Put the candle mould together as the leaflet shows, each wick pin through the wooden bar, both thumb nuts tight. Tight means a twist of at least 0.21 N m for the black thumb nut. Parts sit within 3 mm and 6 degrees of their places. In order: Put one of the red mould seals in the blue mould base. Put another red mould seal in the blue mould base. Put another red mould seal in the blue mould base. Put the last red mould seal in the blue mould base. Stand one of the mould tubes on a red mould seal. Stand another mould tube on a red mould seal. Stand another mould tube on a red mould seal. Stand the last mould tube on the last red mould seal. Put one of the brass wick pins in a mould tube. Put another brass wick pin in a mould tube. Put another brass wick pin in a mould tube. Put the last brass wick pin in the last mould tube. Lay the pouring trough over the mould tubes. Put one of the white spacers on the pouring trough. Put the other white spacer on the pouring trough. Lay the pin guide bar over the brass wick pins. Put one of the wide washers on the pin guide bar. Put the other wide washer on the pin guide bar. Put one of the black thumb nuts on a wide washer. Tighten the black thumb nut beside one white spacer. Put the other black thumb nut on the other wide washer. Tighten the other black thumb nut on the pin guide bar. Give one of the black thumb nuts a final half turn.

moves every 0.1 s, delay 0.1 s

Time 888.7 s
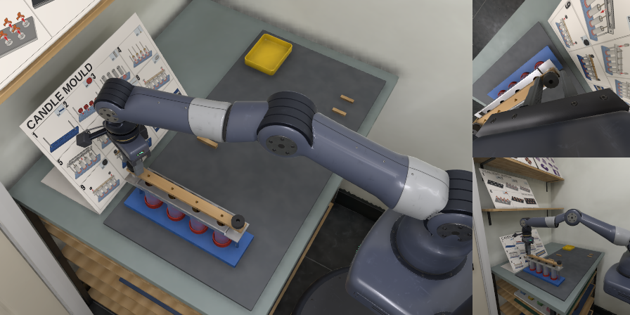C556 R445758413499600500428499569037e527689391

R502499500500447500500
R501499500500447500500
R501499500500447500500
R502499500500447500500
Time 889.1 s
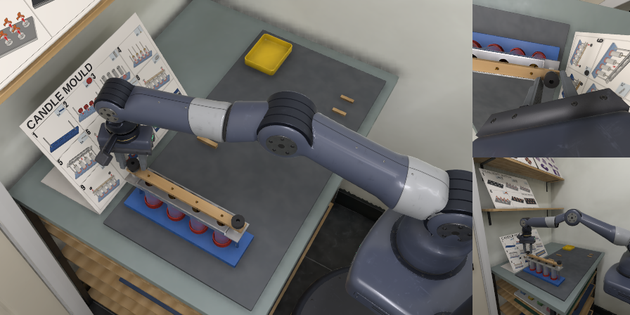C556 R445758413499600499400499497037e527689391

R502499500500446500500
R502499500500446500500
R502499501501447500500
R502499501501446500500
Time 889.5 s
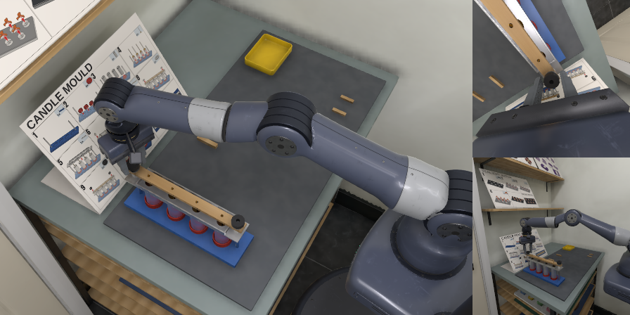C556 R445758413499600499432499426037e527689391

R501499500500446500500
R501499500500447500500
R502499500500447500500
R502498500500446500500
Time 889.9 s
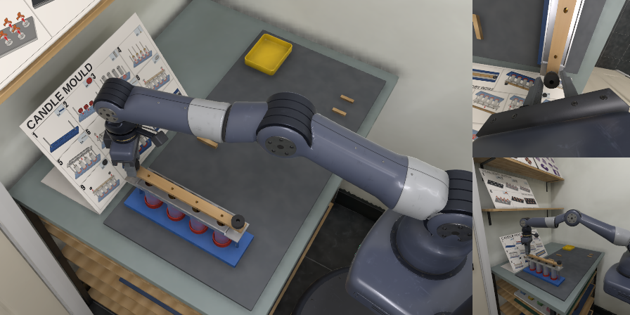C556 R445758413499600499505499400037e527689391

R501499500501447500500
R501499500501446500500
R501499500500447500500
R502498500500446500500
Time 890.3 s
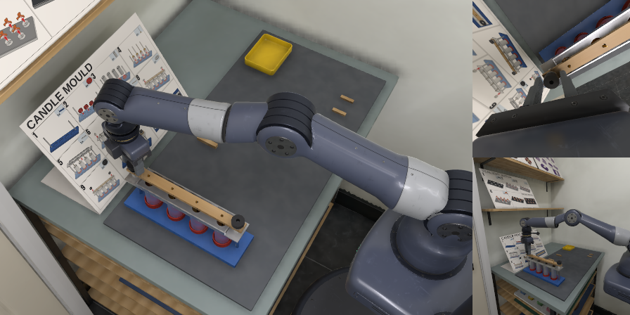C556 R445758413499600500575500434037e527689391

R502499500500447500500
R501499500500446500500
R501499500500446500500
R501499500500446500500
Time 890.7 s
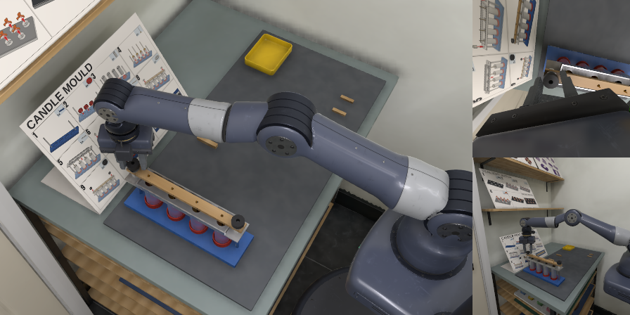C556 R445758413499600500600501509037e527689391

R502499500501447501500
R502499500500450501500
R502498500500468500500
R501499501
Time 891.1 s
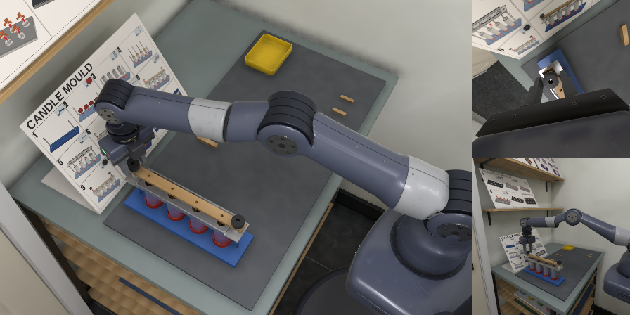C556 R446758413499600500565501576037e527688391

hold
hold
R502499500500522500484
R501499500500544501500
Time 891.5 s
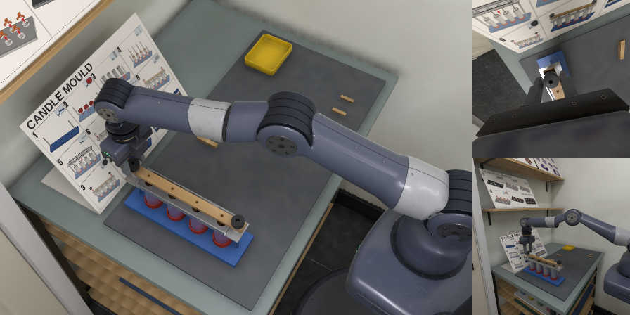C556 R445758413499600500557501582037e527689391

R501499500500552501500
R502499501500553500500
R502499501499554500500
R502499501500554501500
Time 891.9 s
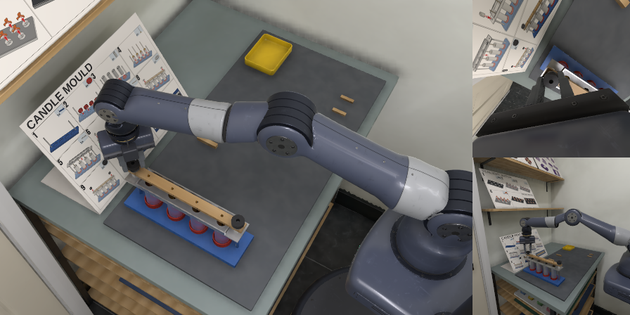C556 R445758413499600500597501525028e527689391

R502499501500554501490
R502499501500553500500
R502499501500553501500
R502499501500554501500
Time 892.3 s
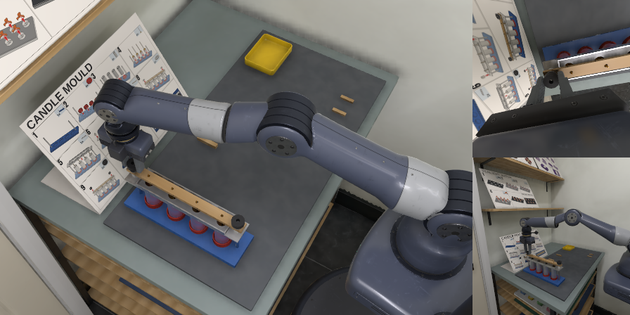C556 R445758413499600500585501448028e527689391

R502499501500554501500
R502499501500554501500
R502499501500553500500
R502499501500553500500
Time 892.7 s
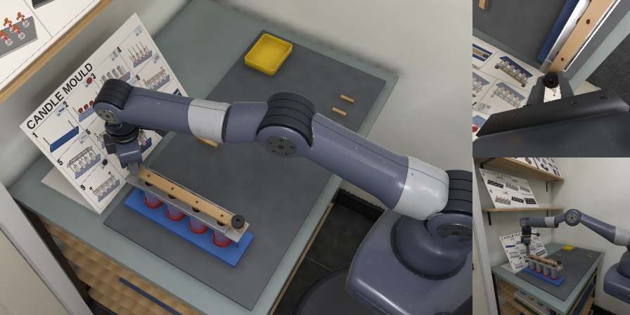C556 R445758413499600500521500402028e527689391

R502499501500553501500
R502499501500554501500
R502499501500553500500
R502499501500554500500
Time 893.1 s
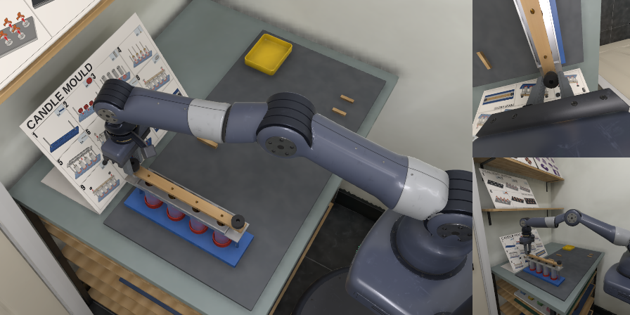C556 R445758413499600500445500416028e527689391

R502499501500554501500
R502499501500554501500
R502498501499553501500
R502498500499553501500
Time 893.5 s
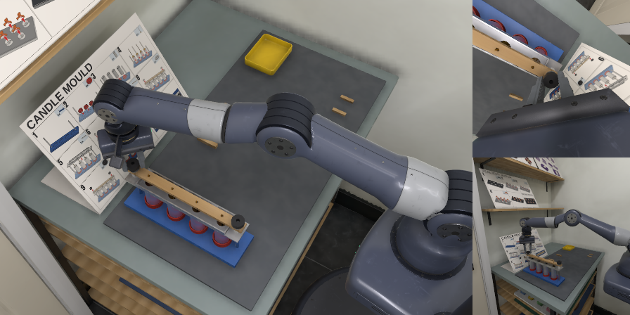C556 R445758413500600500402500482028e526689391

R502498501500553501500
R502498501500553501500
R502498501500554501500
R502498501500554501500
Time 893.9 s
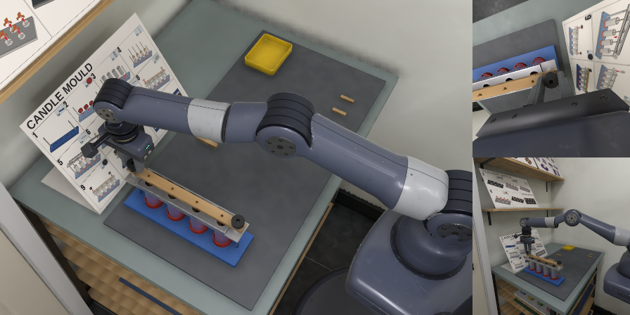C556 R445758413499600499418500557028e527689391

R502498501500554501500
R502498501500546501510
R502498501500509500509
R501498500501470500500
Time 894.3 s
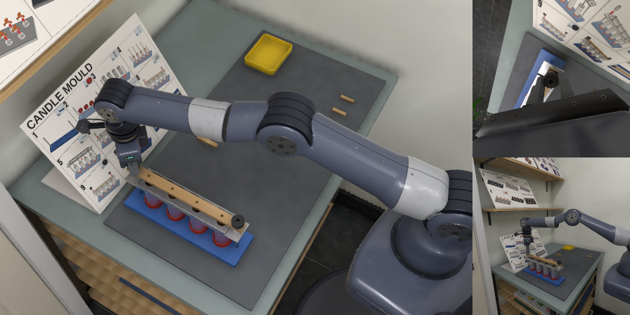C556 R445758413499600499480500598033e527688391

R501500500501450500500
R502499499500446500500
R502499500500447500500
R501499500500446500500
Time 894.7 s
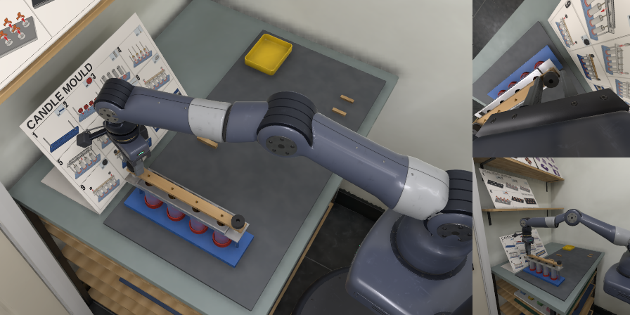C556 R446758413499600500428500570037e527689391

R501499500500447500500
R502499500500447500500
R502499500501447500500
R501499500501447500500
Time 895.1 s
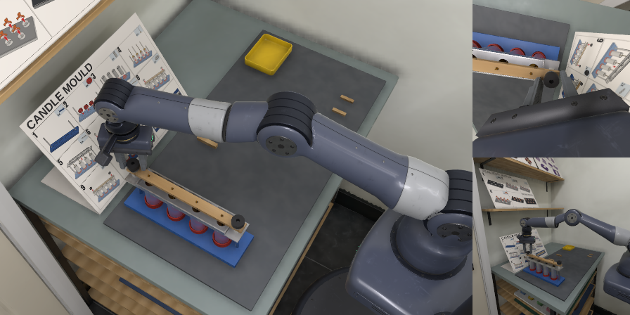C556 R445758413499600499400499497037e527689391

R501499500500447499500
R502499501500447499500
R502499501500447500500
R501498500500446500500
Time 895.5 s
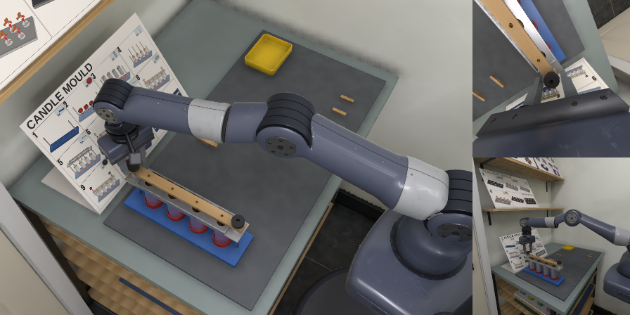C556 R445758413500600500432500427037e527689391

R501499500500446500500
R502499500501446500500
R502499500501447500500
R501499500500446500500
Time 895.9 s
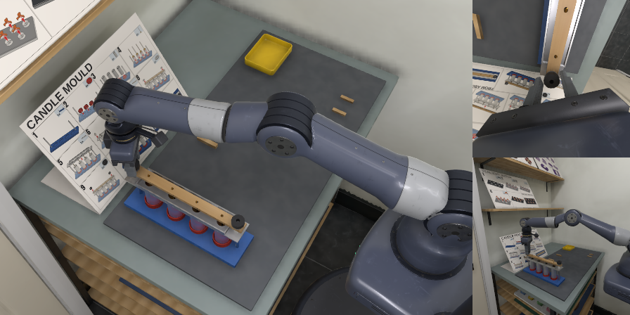C556 R445758413499600500506500400037e527689391

R501499500500447500500
R502499500500447500500
R502498500501446500500
R501499501501447500500
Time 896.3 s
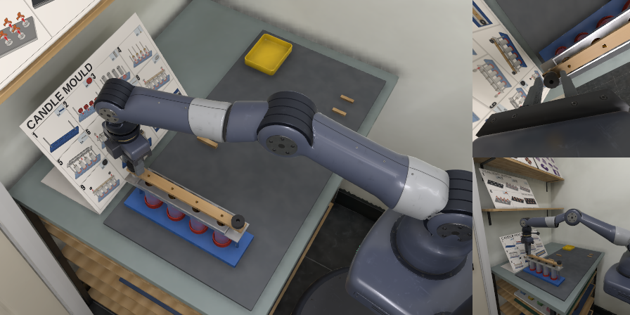C556 R445758413499600500576501435037e527688391

R501499500500447500500
R501499500500447499500
R501499500501447500500
R502499500500446500500
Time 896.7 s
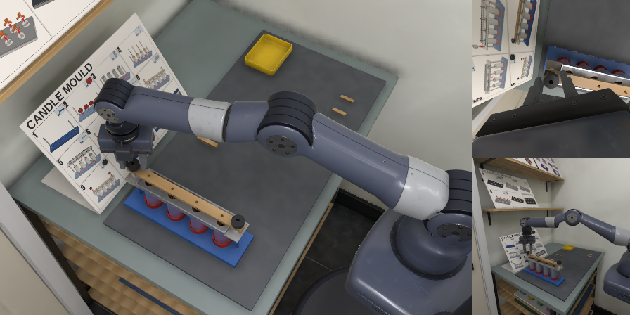C556 R445758413499600500600501509037e527689391

R502498500500447500500
R501499500500450500500
R501499500500468500500
R502499500500489500500
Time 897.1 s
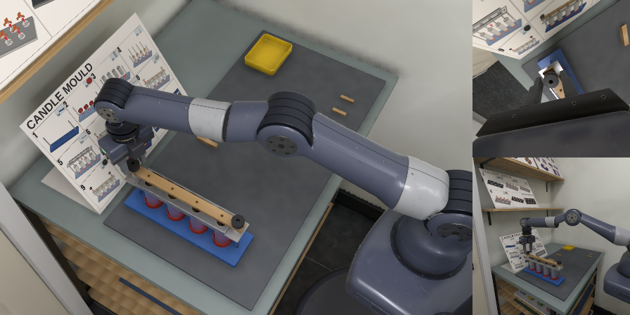C556 R445758413499600500565501576037e527689391

hold
hold
R501499500500522500484
R501499500500545500500
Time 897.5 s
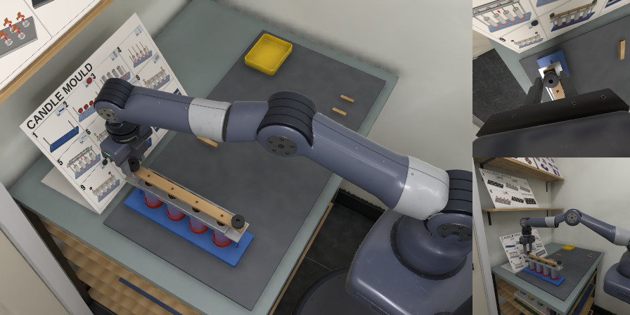C556 R445758413499600500557501582037e527689391

R502499500500553501500
R502499501500554501500
R502499501500554500500
R502499501500554500500
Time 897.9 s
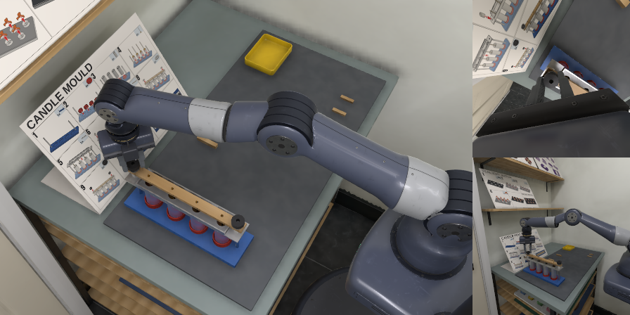C556 R445758413499600500597501525028e527688391

R502499501500553500490
R502499501500553501500
R502499501500554501500
R502499501500553501500
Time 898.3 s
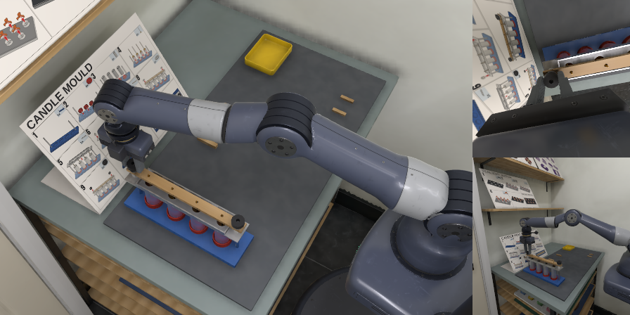C556 R445758413499600500585501447028e527689391

R502499501500554501500
R502499501500553501500
R502499501500553501500
R502499501500553500500
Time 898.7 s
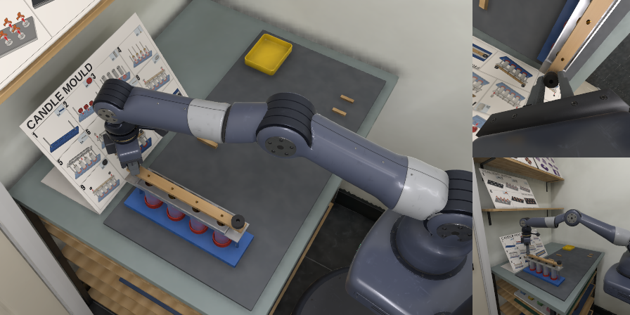C556 R445758413500600500521500402028e527689391

R502499501500554500500
R502499501500554501500
R502499501500554501500
R502499501499554500500
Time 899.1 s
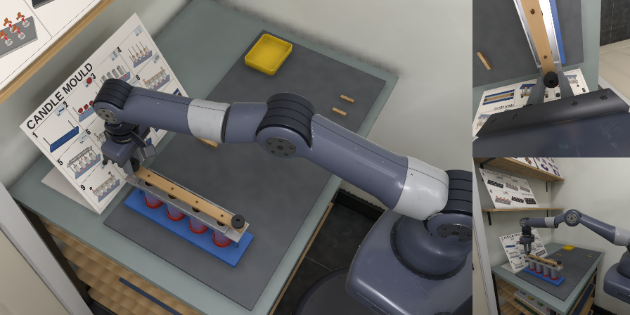C556 R445758413499600500445500416028e527689391

R502499500499554500500
R502499501500554501500
R502498501500554501500
R502498501500553501500
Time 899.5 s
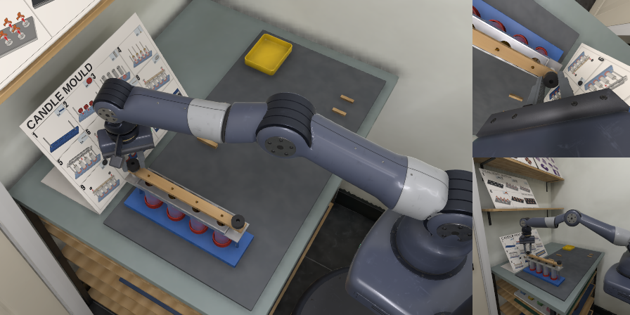C556 R445758413499600500402499481028e527689391

R502498501500553501500
R502498501500554501500
R502498501500554501500
R502498501500554501500
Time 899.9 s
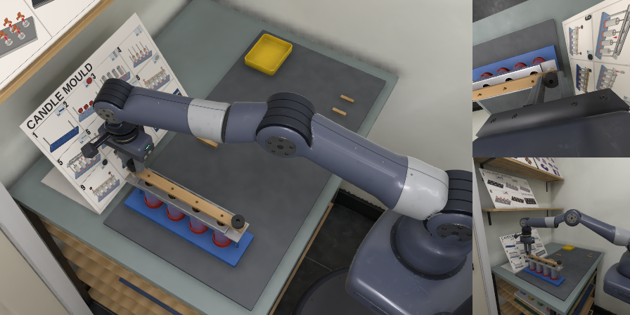C556 R445758413499600500418500557028e527689391

R502498501500554501500
R502498501500546501510
R502498501500509501509
R502498501500469500500
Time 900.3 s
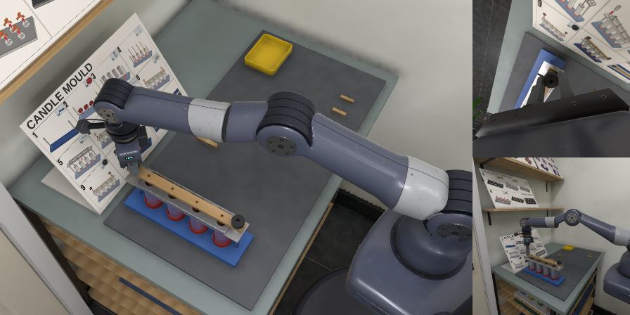C556 R445758413499600499480500598028e527689391

R501499500500450500500
R501500499500447500500
R501499500500447500500
R502499500500447500500
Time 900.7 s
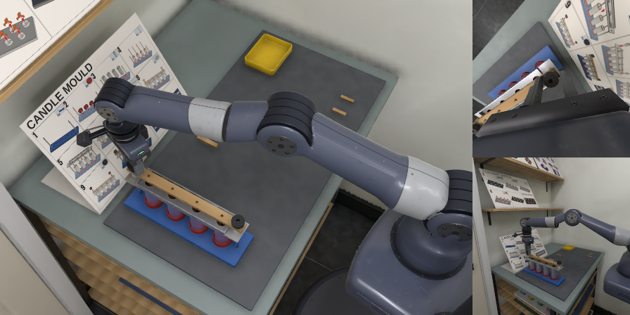C556 R445758413499600499428500570037e527689391

R502499500500447500500
R501498500500446500500
R501499500501447500500
R502499500500446500500
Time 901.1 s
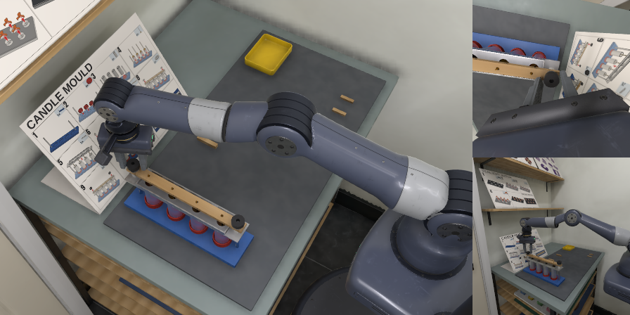C556 R445758413500600499400500497037e527690391

R502499500500447500500
R501499501500446500500
R501499500500447500500
R502499500500447500500
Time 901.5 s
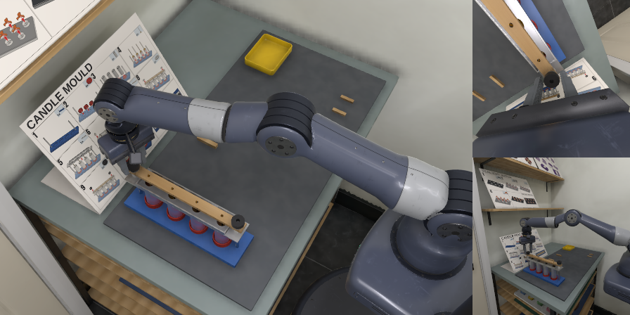C556 R445758413500600500432499426037e527689391

R502499500500447500500
R501498500500446500500
R501499500500447500500
R502499500501447500500
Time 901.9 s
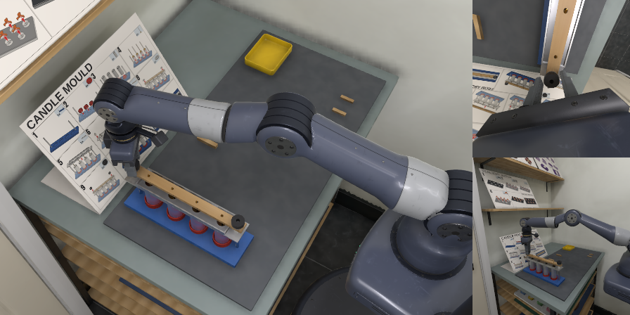C556 R445758413500600500506500400037e527690391

R502499500501447500500
R501499500500446500500
R501499501500447500500
R502499501500447500500
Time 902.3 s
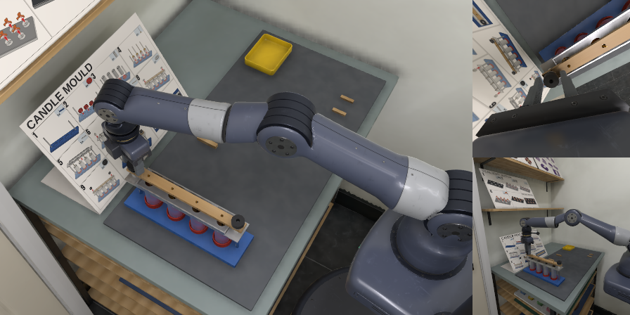C556 R445758413499600500576501435037e527689391

R502498500500447500500
R501499500500447500500
R501499500500447500500
R502499500501446500500
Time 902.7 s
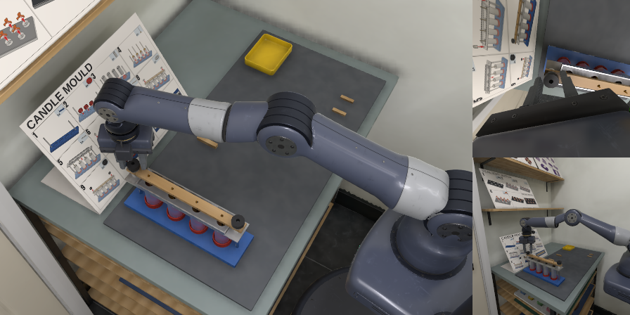C556 R445758413499600500600501508037e527689391

R502499500501446500500
R501499500500450500500
R501499500500469500500
R502499500500489500500
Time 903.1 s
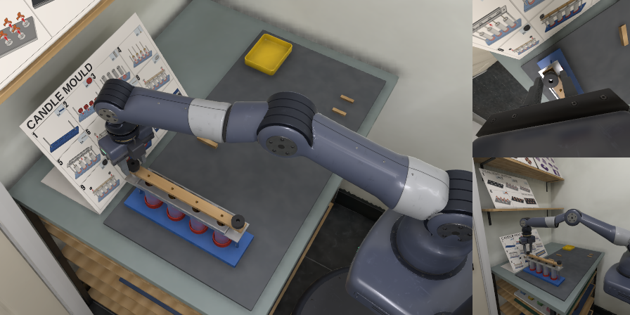C556 R445758413499600500565501576037e527689391

hold
hold
R501499501500522501484
R501499501500544501500
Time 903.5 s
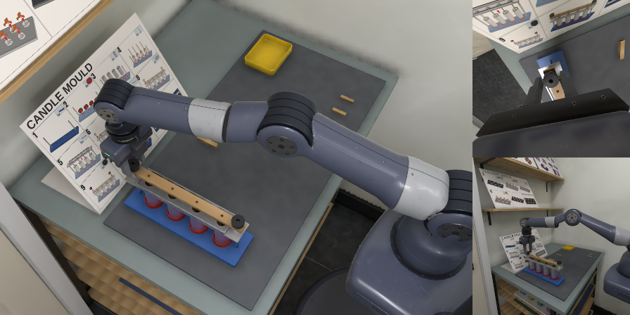C556 R445758413499600500557500582037e527689391

R501498500500553501500
R502499501500553501500
R502498501500553501500
R502498501500554501500
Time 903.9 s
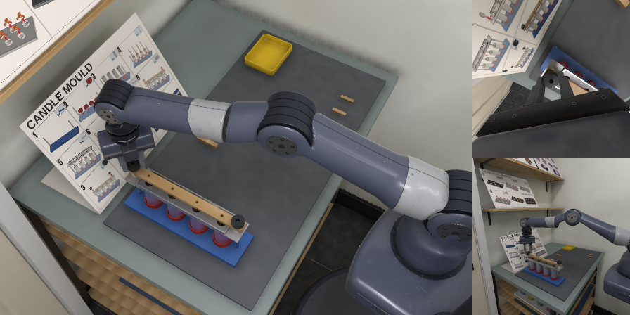C556 R445758413499600500597501525028e527688390

R502498501500553501490
R502498501500553501500
R502498501500554501500
R502498501500554501500
